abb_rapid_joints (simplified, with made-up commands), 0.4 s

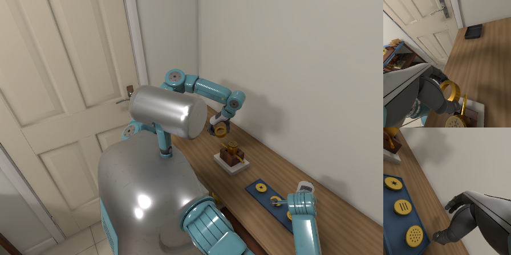R joints 35 61 -17 132 46 -68 22, 518 -273 937, 33 -2 -95, 87 39 29, 65, tips 15 7 125, 21 87 126, 4 87 125. L joints 132 24 -115 93 -64 104 20, 498 187 996, 27 -4 -96, 70 -68 22, 51, tips 15 -14 124, 22 -79 125, 5 -81 126. Torso joints 219. Base. Camera -109 -479 1676, 44 68 -59, 83 -56 -3
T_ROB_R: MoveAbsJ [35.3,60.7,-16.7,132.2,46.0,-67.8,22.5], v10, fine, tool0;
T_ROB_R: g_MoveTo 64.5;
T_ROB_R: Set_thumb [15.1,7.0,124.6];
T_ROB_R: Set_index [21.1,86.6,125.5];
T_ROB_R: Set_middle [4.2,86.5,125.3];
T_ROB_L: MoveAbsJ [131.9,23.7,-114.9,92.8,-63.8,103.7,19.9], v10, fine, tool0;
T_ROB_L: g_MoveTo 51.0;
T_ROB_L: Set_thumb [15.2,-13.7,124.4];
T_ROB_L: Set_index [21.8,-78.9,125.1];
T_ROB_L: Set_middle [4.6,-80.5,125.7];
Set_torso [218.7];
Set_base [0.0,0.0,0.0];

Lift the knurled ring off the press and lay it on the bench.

T_ROB_R: MoveAbsJ [35.4,60.7,-16.7,132.3,46.0,-67.9,22.5], v10, fine, tool0;
T_ROB_R: g_MoveTo 64.6;
T_ROB_R: Set_thumb [15.3,6.7,124.6];
T_ROB_R: Set_index [21.1,87.0,124.8];
T_ROB_R: Set_middle [4.2,86.7,125.4];
T_ROB_L: MoveAbsJ [136.2,27.3,-117.6,107.9,-77.2,102.6,6.7], v200, fine, tool0;
T_ROB_L: g_MoveTo 36.3;
T_ROB_L: Set_thumb [18.2,-47.9,116.3];
T_ROB_L: Set_index [20.5,-57.7,120.6];
T_ROB_L: Set_middle [4.8,-68.3,123.1];
Set_base [-0.1,-0.1,0.0];
